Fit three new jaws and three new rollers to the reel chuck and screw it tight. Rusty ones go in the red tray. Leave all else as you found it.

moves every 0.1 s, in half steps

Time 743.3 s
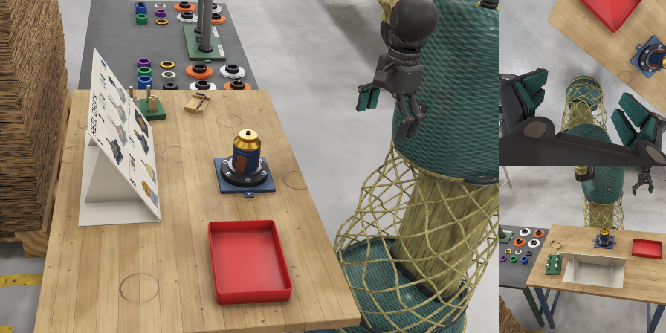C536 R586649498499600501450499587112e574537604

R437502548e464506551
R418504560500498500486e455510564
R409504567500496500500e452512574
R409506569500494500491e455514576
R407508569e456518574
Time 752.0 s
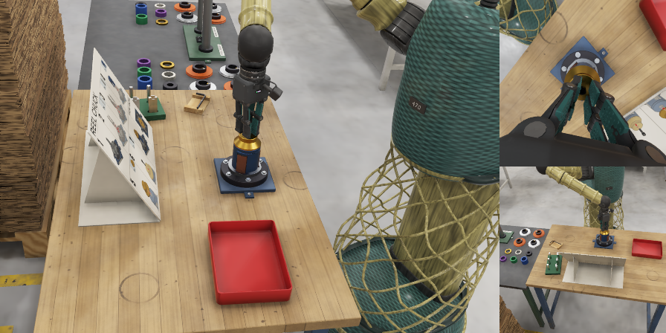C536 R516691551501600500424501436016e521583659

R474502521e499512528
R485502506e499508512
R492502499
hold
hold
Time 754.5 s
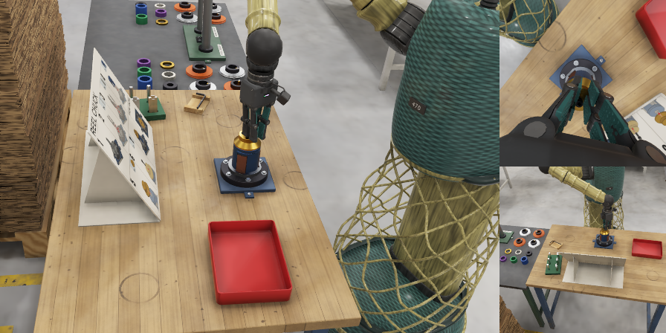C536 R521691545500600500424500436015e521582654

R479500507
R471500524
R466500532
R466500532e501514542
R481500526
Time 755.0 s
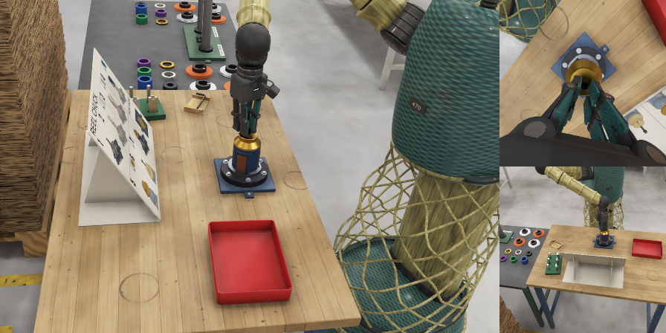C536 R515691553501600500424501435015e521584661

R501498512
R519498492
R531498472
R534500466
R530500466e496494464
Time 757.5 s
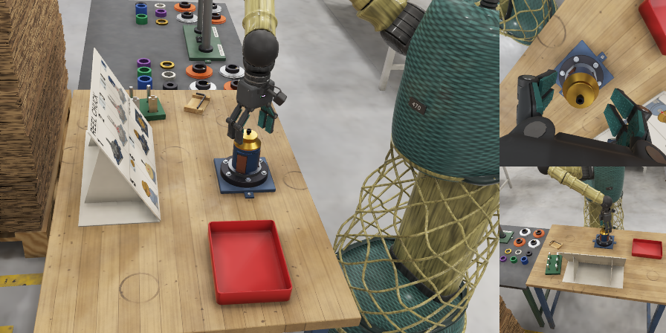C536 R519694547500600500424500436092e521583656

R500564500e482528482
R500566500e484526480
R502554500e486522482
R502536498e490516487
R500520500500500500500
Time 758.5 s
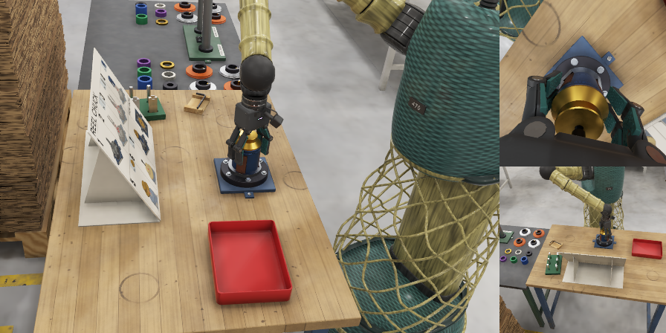C536 R519708547500600500424500435072e517590651

R500500500500500500460
R498500498500500500490
R500500498500500500490
R500500498500500500490
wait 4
R500498500
R500492500
R498488498
R500482498
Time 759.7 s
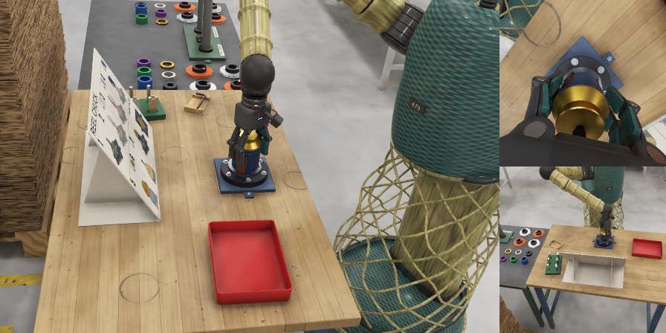C536 R519708547500600500424500435072e517590651

R500478498
R500474498
R500474498
R500466498
R500466498500500502500
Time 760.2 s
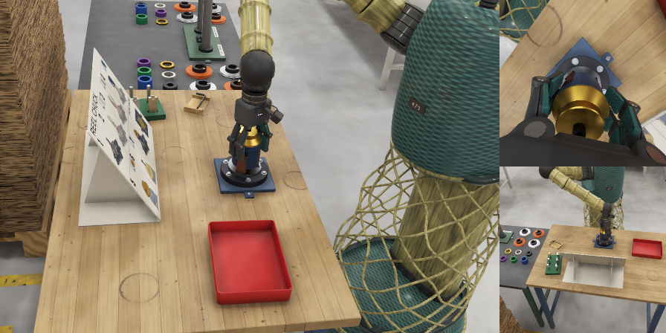C536 R519705547501600500424501435072e518588652

R500470498
R500478498e500500504
Re498504502
hold
hold
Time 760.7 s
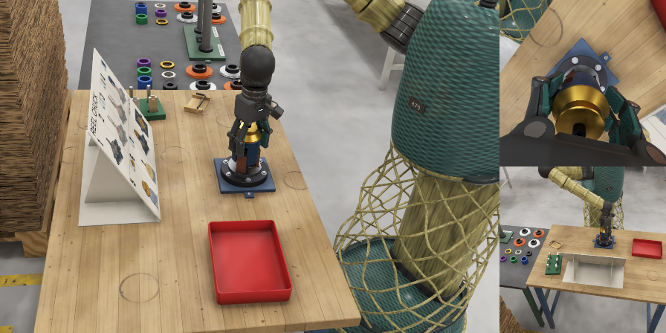C536 R519702547501600500424500436072e518588653

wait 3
R504488500
hold
hold
R502488500
hold
R502484500
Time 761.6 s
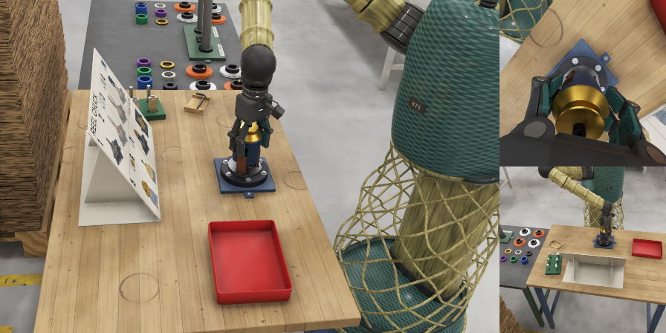C536 R519702547500600500424500435072e518588653

R502464500
R502438500
R502410502
R501400506e526468531
R494428535
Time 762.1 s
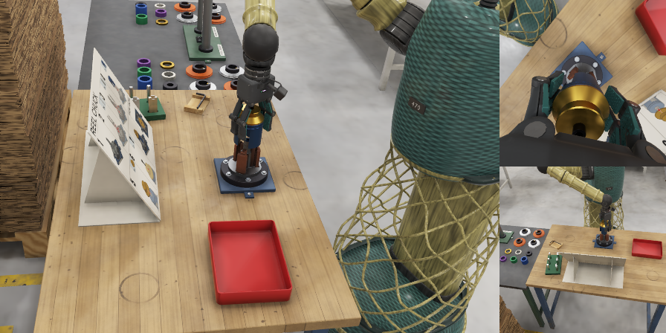C536 R519686548500600500423500436072e522581658

R488474566
R484518584
R482542587e503536576
R484552584e501546574
R484552584
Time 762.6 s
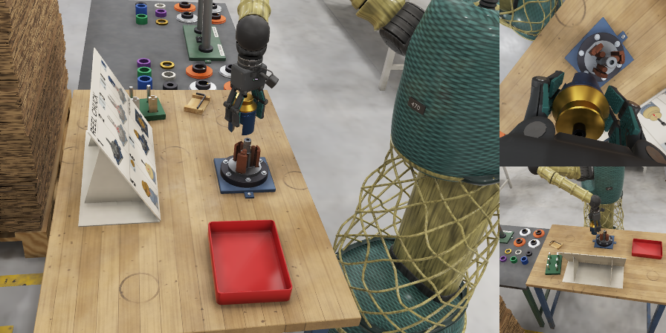C536 R515693569500600500424500435072e524589679

R484552584502500502500
R487556580
R490560566e504546550
R493560547
R497546525
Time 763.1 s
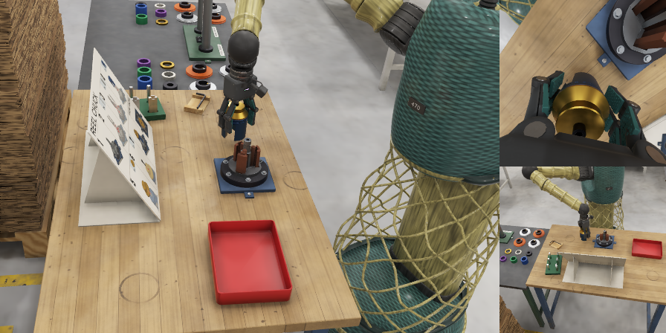C536 R511712588500600500424500435072e525601695

R501526508
R504514502
R504508500
R502500498
R502504498500500500519
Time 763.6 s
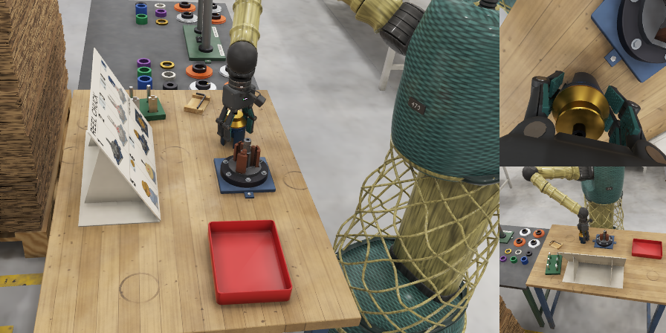C536 R511718589500600500424500435072e524602693

hold
hold
hold
hold
hold
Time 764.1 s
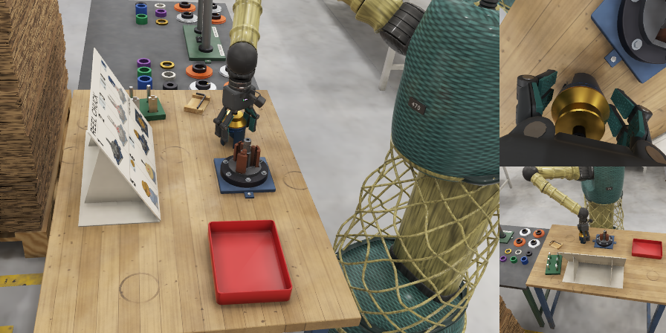C536 R511719589500600500424500435092e524603693

R500478500
R500450500e514488518
R502420500e523480527
R503404492500500500484e524470519
R499410460e510458481
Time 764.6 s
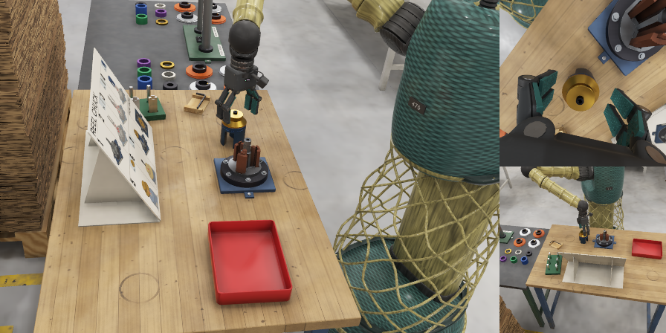C536 R511701588500600499424500435084e528598698

R499428424500500500464e490450435
R500456397e476452402
R499482389500500500481e471464387
R500518401e467486391
R501548419e467506405
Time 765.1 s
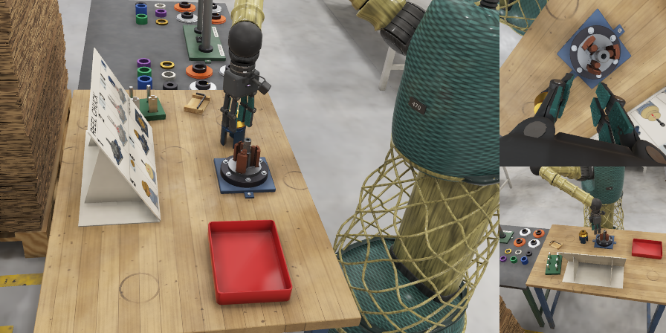C536 R510696562500600500424500435042e522588673

R501566454e472520437
R500568484e480526466
R502552500e486522486
R502534502e491516493
R502518500
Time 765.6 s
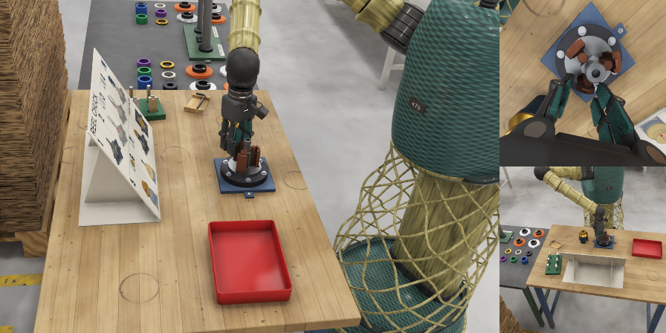C536 R510710558500600500424500435042e517593662

R502506500500500500460
R500498500500500500460
R500498500500500500460
R500500500500500500472
R500500500
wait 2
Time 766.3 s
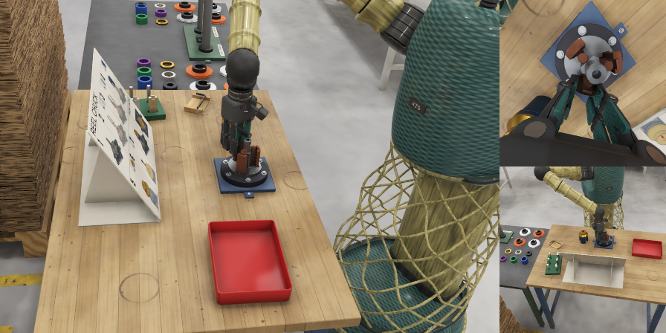C536 R510710558500600500424500435025e517593662

hold
hold
R500502500
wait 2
R500488500
R500470500
R500444500e514480516
R500424500e519474522
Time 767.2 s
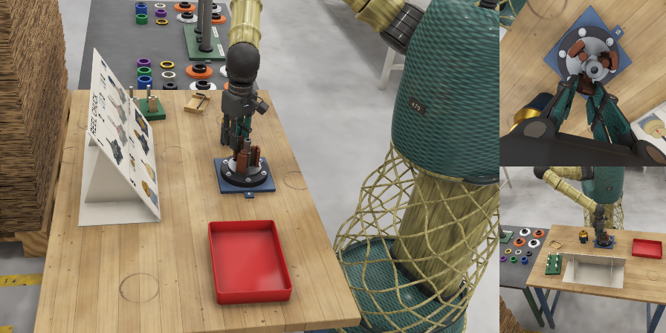C536 R510704558500600500424500435025e519591664

R500402500e525466525
R501388494e527460523
R506390479e525460503
R507410457e515462474
R511458422e500474430
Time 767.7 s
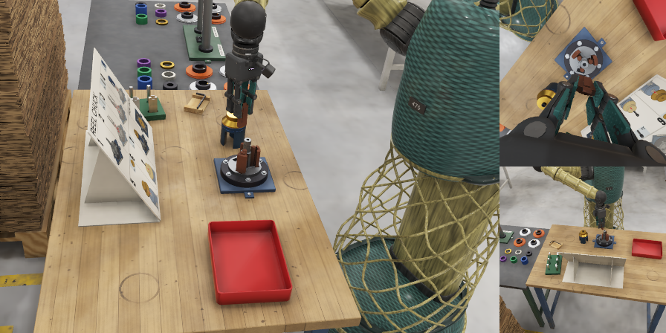C536 R511677554500600500424500435025e525581666

R516506393e485486393
R519532385e482500379
R521534385e486506381
R521536389e490512382
R521536385e492518382
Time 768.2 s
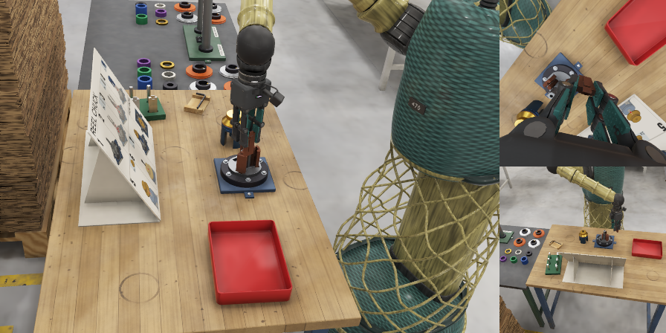C536 R516683524500600501424501435025e521580635

R520538383e496524384
R520538383e503526385
R521536385e505532387
R519536387
R519536387
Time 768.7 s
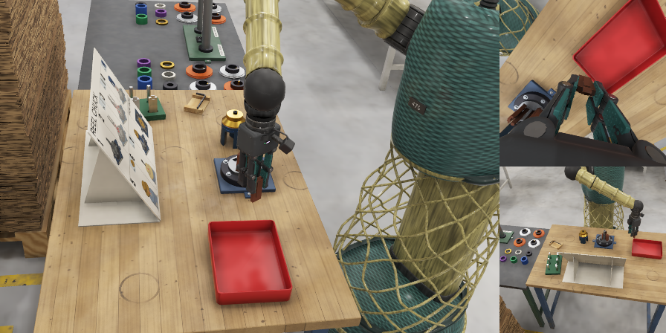C536 R521693493500600501424501435025e522588603

R519536385e518544393
R519536385e520550395
R519538387e526552396
R518544393e529556402
R517552403
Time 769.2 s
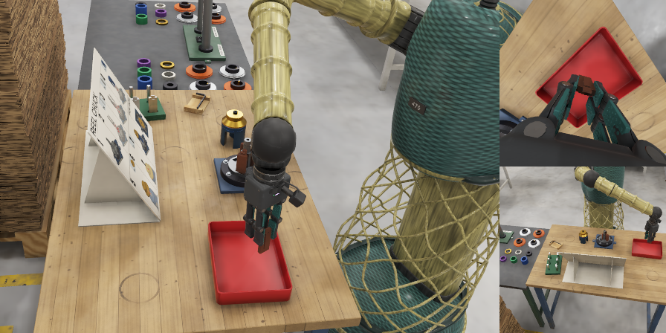C536 R526702465500600501424501435025e529602573

R510556434
R506556465
R501544488
R500532500
R500516502
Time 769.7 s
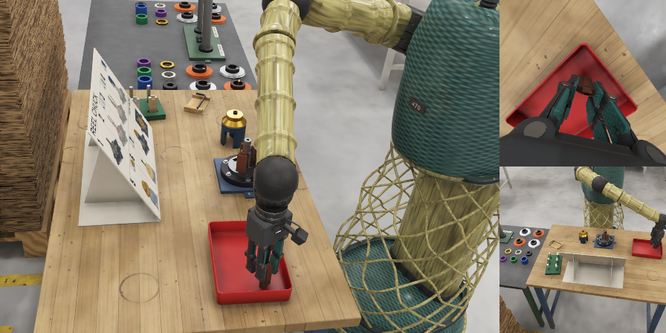C536 R528716453500600500424500435025e532611563

R500504500500500500517
hold
hold
hold
hold
hold
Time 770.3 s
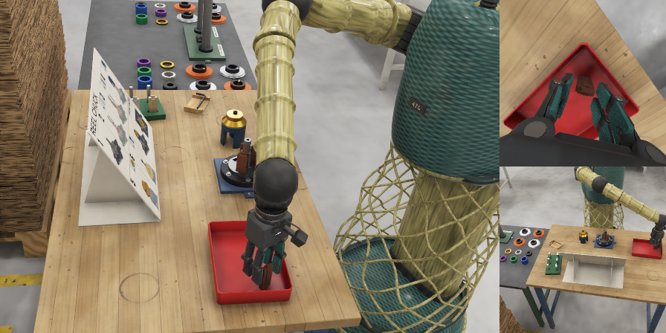C536 R528717453500600500424500435042e532612563

hold
R500478502e497492508
R500452502e498480514
R498422504e502460520
R498408514500500500497e501448528
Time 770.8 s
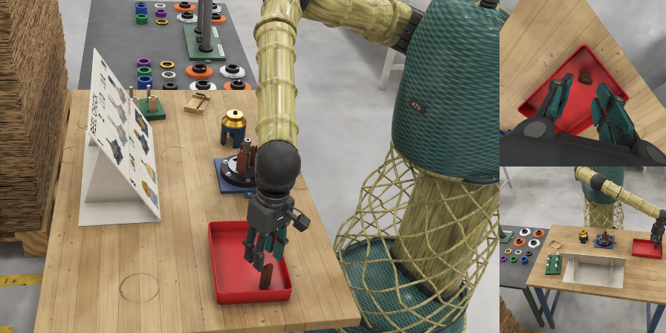C536 R527705453500600500424500435042e532607565

R493418547e488442556
R488442584e475442581
R482464607e469448598
R481478613500500498496e470456602
R483486613e472464604
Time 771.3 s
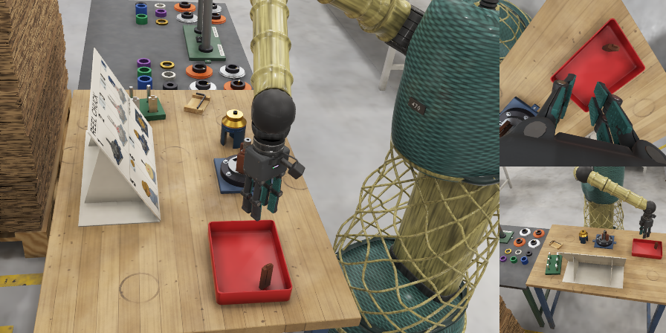C536 R524692478500600499424499435035e526592587

R483484615e474468604
R482484617e478472605
R480484617502500500495e484474607
R481486615e488480606
R483486615e491484608
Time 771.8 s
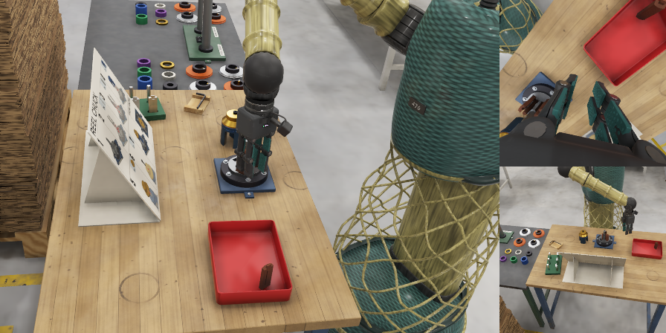C536 R519688509499600499424499435030e521583617

R481486615e495486609
R482486617502500500496e501488609
R482484617e505492612
R481486615e507500614
R481492615e509506614
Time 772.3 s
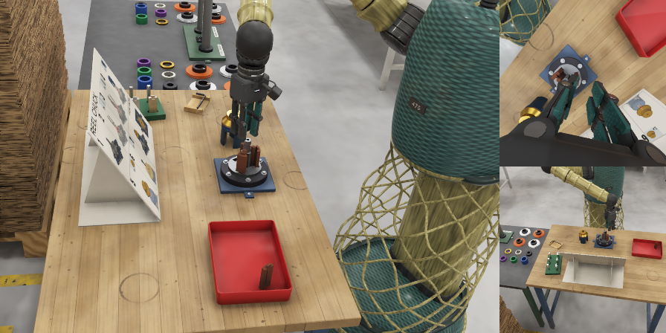C536 R514684541499600499424499435026e521581649

R483504611e510512606
R487540582e500524568
R494578549504500500497e487532524
R496588519e479532494
R499572506
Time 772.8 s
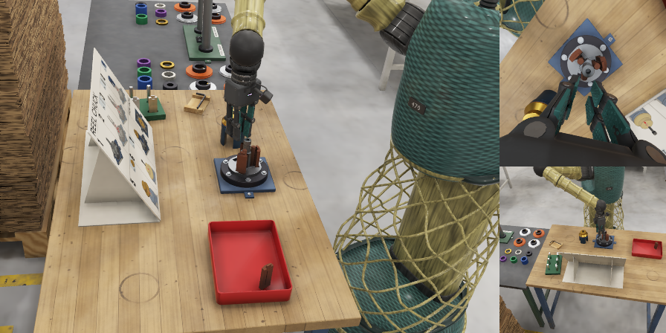C536 R511699556500600500424500435023e520587664

R500550504500500500500
R502532502
R500518500
R502506496500500500477
hold
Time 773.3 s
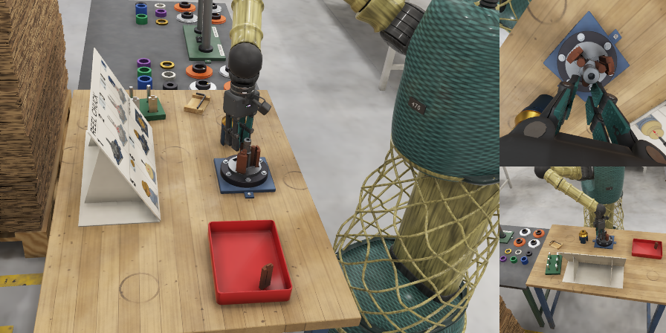C536 R512705556500600500424500435020e518590662

hold
hold
R500500500
hold
hold
R500486500
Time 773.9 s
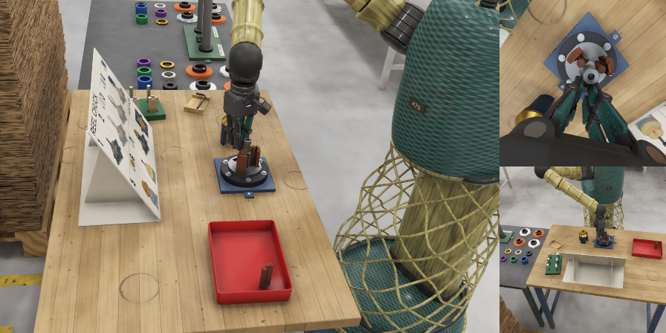C536 R512705556500600500424500435011e518590662

R500468500
R502444500e514484518
R502424500e519478524
R500402500e525468525
R500388496e527462523
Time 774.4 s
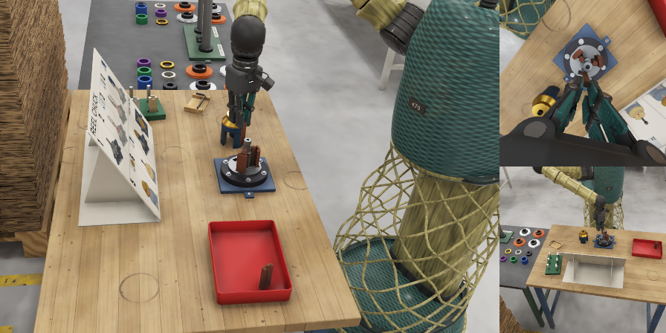C536 R512685556500600500424500435011e523584667

R500388484e525462507
R500402466e518464482
R500450428e500474436
R498502396e486488395
R498534381e480502380
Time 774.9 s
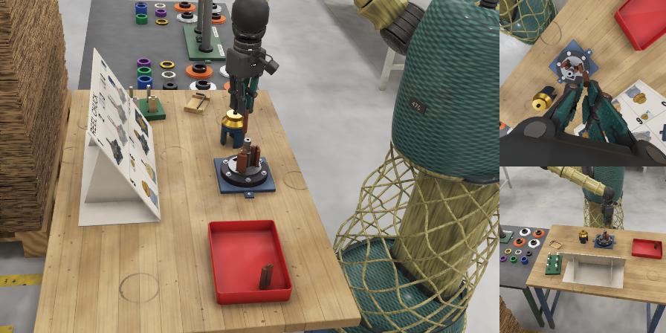C536 R511670542500600501424500435011e525577655

R498540383e480512382
R501538387e484516383
R500538383e488522383
R500540381e492528384
R500540381e497532386
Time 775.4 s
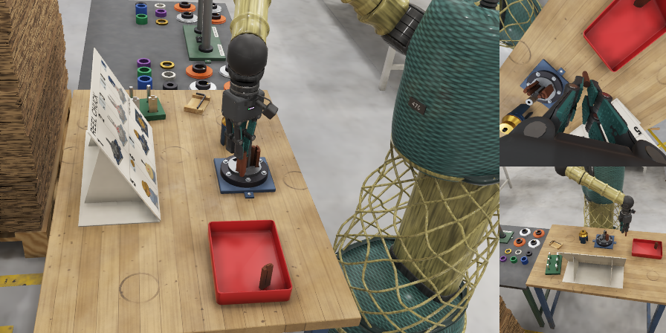C536 R511681507500600501424501435011e521582623

R498540383e501538387
R499540385e505542389
R501540385e509546390
R500540383
R499540385
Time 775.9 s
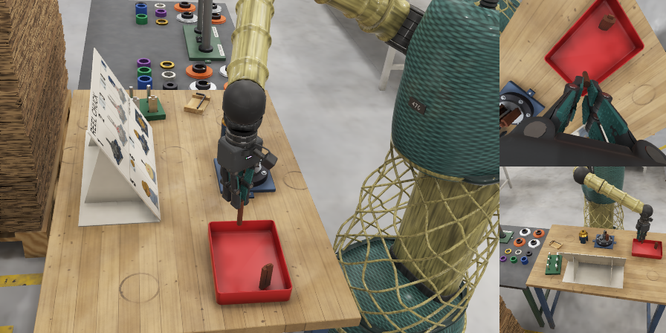C536 R511692476501600501424501435011e523593591

R499540385
R497548392e524570398
R498556402
R498560434
R500558466
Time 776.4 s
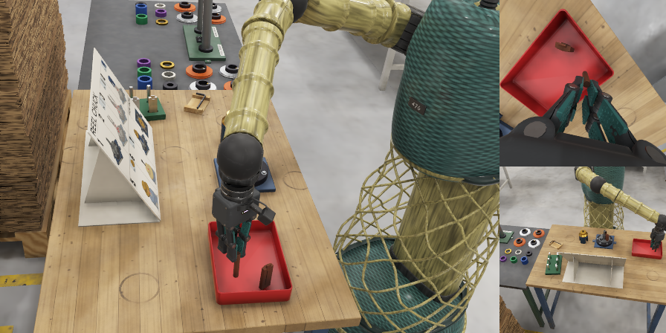C536 R510706452500600501424501435011e530611565

R499546488
R500532498
R500516500
R500506500500500500513
hold
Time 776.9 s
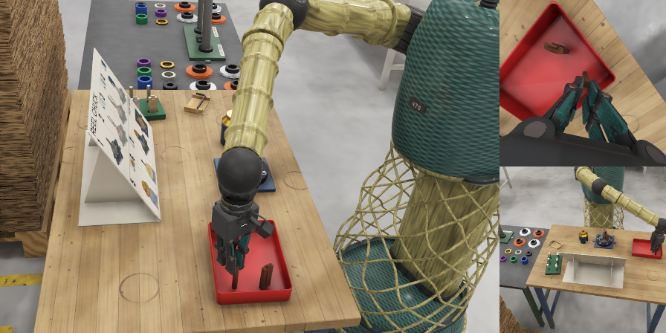C536 R510711451500600500424500435015e531615563

hold
hold
hold
hold
R500474500
R501448506500502500500e498474516
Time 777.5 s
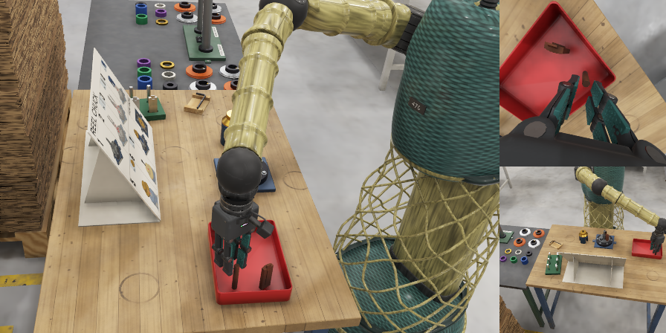C536 R510710451500600500424500435024e531614563

R502432534500510500500
R504438570500520500504
R504454598500530500500
R506476616500538498504e474430604
R505488624502542498500e476438607
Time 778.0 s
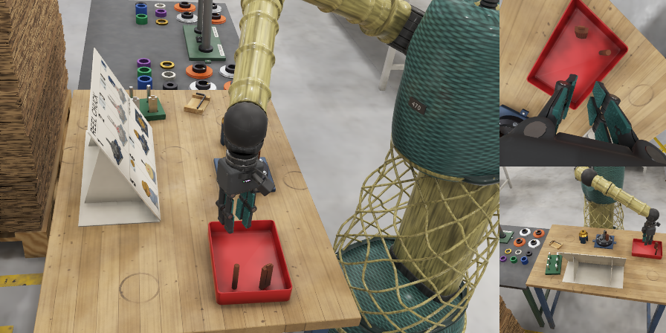C536 R511696471499600499411499453031e526596583

R503490627502546498504e486438602
R507490626502548498500e496438599
R507490626502550498500e502440598
R505490626502550498503e505444598
R503490627502548498505e509448598
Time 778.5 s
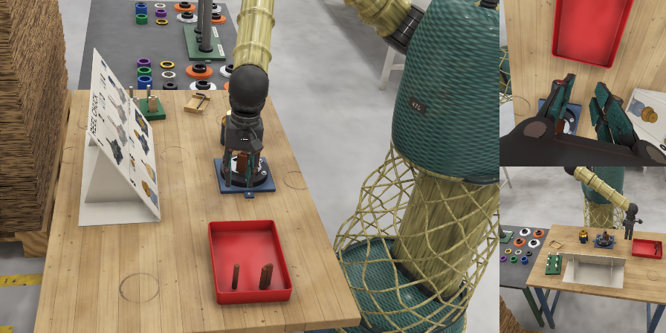C536 R512694505500600499400499497038e525579610

R505492626502546498500e515452595
R506496622502542500500e517458593
R505518612502534500500
R503546596504526498500
R503566556504516498500
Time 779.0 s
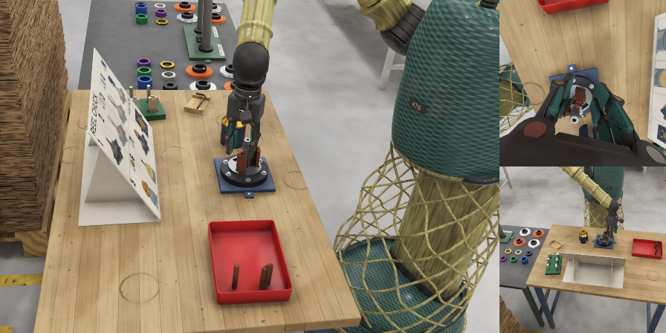C536 R514697536500600499405500531040e528570633

R502572518502506500503e484524482
R500560502
R500538500
R500516502
R502506500500500500460
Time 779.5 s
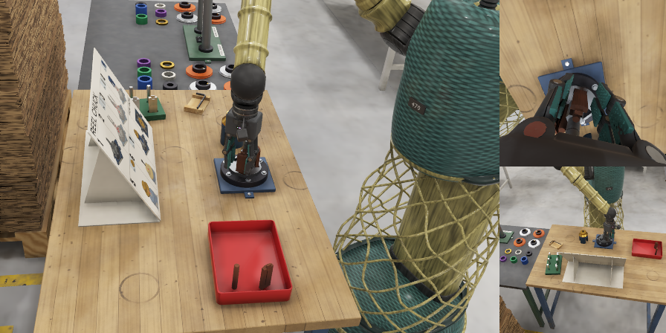C536 R514710539500600500406500534043e525574629

R502500498500500500460
R502498498500500500460
R500498500500500500469
hold
hold
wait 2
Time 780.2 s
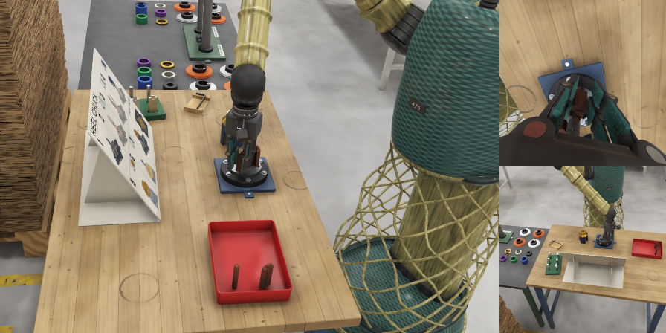C536 R514710538500600500406500534025e525574629

R502484500
R502468496
R504450481e511484507
R507444461e511486491
R513462424e508494449
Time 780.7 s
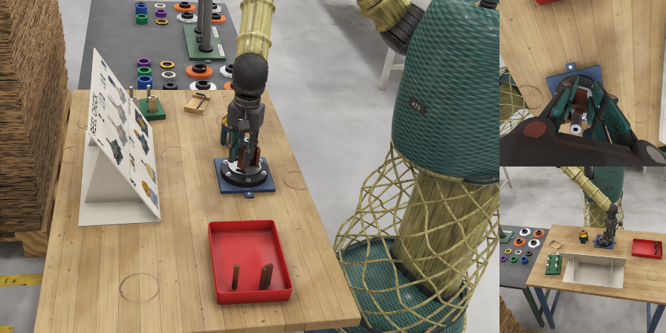C536 R515701534500600500406500534025e528571629

R518490393e503510409
R520508379e504522393
R520512377e505528393
R520512379e510530396
R522512379e512534398
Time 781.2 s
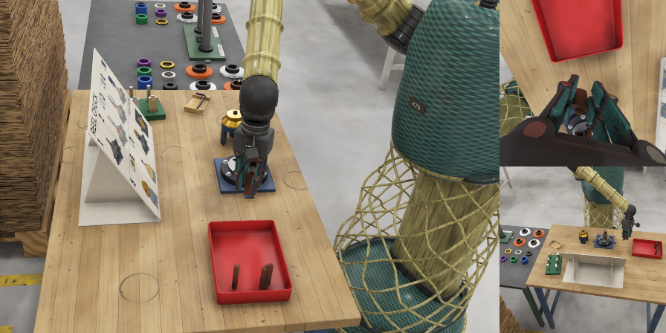C536 R519701503500600501406500534025e529577602

R522512377e516540397
R522514377e520544399
R522520381e521550401
R519528391
R513542422
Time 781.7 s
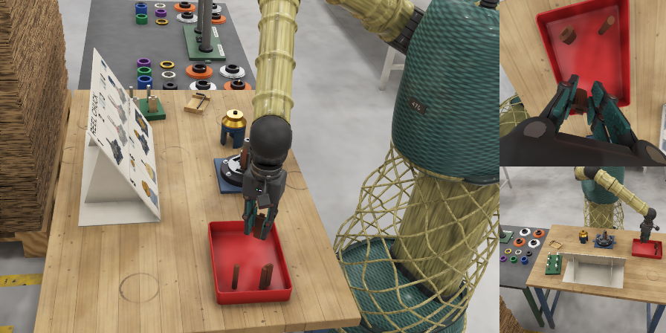C536 R525707470500600501406500534025e535590574

R505552457
R500546486
R498532498
R500516502
R500504502500500500517
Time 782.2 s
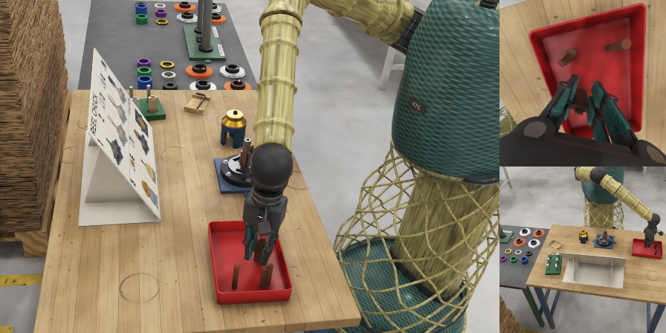C536 R526716465500600500406500534025e536597567

hold
hold
hold
hold
R498500502
